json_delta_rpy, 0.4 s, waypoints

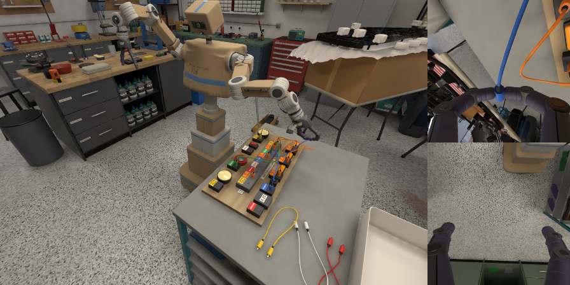R 430 -290 1224, 2 0 -100, 0 100 0, 126, tips 0 -74 146, 0 74 147. L 224 785 1015, -21 62 -75, -41 -76 -51, 8, tips 0 14 129, 0 -11 130. Base. Camera 1089 845 1551, -64 -48 -60, -60 80 0

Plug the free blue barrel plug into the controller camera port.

{"right": {"position": {"x": -0.2, "y": 0.1, "z": 0.0}, "rotation": {"roll": 0.1, "pitch": 0.0, "yaw": 0.0}, "index": {"index_x": 0.0, "index_y": -0.1, "index_z": 0.0}}, "left": {"position": {"x": 27.6, "y": -32.6, "z": 5.9}, "rotation": {"roll": 5.9, "pitch": -17.2, "yaw": 18.7}, "grip": 0.00, "thumb": {"thumb_x": 0.0, "thumb_y": -19.0, "thumb_z": -13.0}, "index": {"index_x": 0.0, "index_y": 29.0, "index_z": -24.0}}, "base": {"forward": -0.1, "left": -0.1, "turn_left": 0.0}}
